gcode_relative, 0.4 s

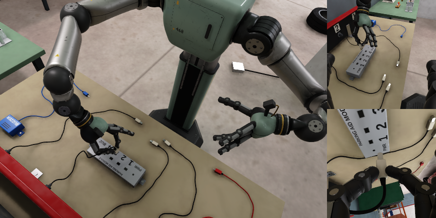R 621 -9 145, -11 58 -80, -98 7 19, 7, tips 0 -12 143, 23 78 145, 0 13 146, -23 81 144. L 419 262 358, 30 -91 -28, -95 -30 -4, 126, tips 0 76 145, 23 -103 129, 0 -74 147, -23 -103 129. Base. Camera 826 247 853, -54 -23 -81, -54 83 12

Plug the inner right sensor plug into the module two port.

T1 G91 G1 X13.3 Y12.9 Z-42.7 A-0.3 B-5.3 C7.7 S0.0
T1 M100 (ring) 0.0 -2.8 1.1
T2 G91 G1 X0.1 Y0.2 Z-0.1
